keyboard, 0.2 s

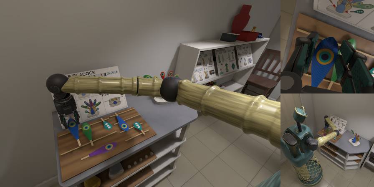R -340 501 489, -6 100 8, 81 0 59, 43. Base. Camera 1376, 2 54 84, 100 -4 0

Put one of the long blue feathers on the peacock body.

> d45 r27 w22 i7 q3 j5 x9
